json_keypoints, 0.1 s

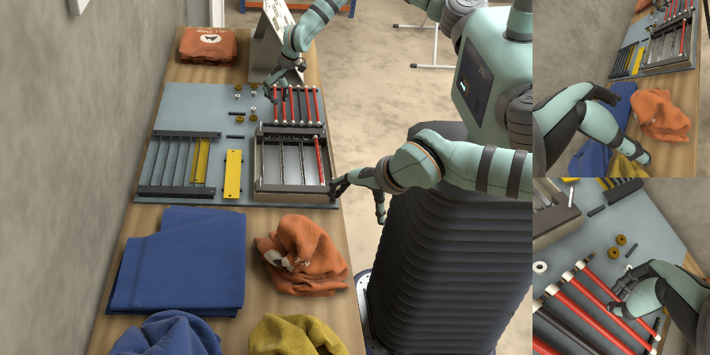R 504 -345 60, -31 1 -95, 95 -1 -31, 13, tips 13 27 104, 20 53 105, 6 52 105. L 392 332 261, 0 0 -100, -77 64 0, 81, tips 13 10 103, 18 -89 104, 3 -90 105. Base. Camera 600 1022 927, -4 -75 -66, -100 1 5
{"right": {"points": [541.1, -345.9, 174.0, 488.6, -344.7, 64.8, 520.2, -345.1, 54.7], "thumb": [12.7, 26.7, 104.5], "index": [20.2, 52.6, 105.0], "middle": [5.5, 52.3, 105.1]}, "left": {"points": [392.3, 332.1, 380.9, 353.7, 364.6, 261.0, 430.7, 299.8, 260.8], "thumb": [12.7, 10.4, 103.3], "index": [17.8, -89.1, 104.3], "middle": [3.4, -89.5, 105.2]}, "base": [0.0, 0.0, 0.000]}

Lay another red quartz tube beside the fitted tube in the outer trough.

{"right": {"points": [555.8, -375.2, 170.3, 499.7, -375.0, 62.9, 531.1, -375.1, 51.7], "thumb": [12.7, 26.9, 104.6], "index": [20.2, 52.7, 105.0], "middle": [5.3, 52.7, 104.7]}, "left": {"points": [392.7, 332.0, 381.0, 353.9, 364.5, 261.1, 430.9, 299.8, 260.8]}, "base": [-0.1, 0.0, 0.000]}
